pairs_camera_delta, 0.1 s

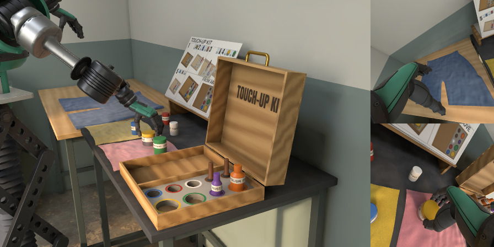R -139 36 1388, 4 95 32, 100 -4 -2, 52, tips 15 13 124, 21 80 126, 4 80 125, -12 79 122, -27 81 109. L -533 -403 1683, 4 95 31, -67 25 -70, 96, tips 15 12 123, 21 -106 124, 4 -106 125, -13 -107 122, -28 -104 102. Base. Camera 509, -3 -95 -31

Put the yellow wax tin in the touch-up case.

R: position x=+0 y=+0 z=+0 grip=-18 thumb thumb_x=+1 thumb_y=+18 thumb_z=-3 index index_x=+0 index_y=-8 index_z=-1 middle middle_x=+0 middle_y=-3 middle_z=-1 ring ring_x=+0 ring_y=-2 ring_z=+0 little little_x=+0 little_y=-3 little_z=+0 | L: position x=+0 y=+0 z=+0 | base forward=+0 left=+0 turn_left=+0.0
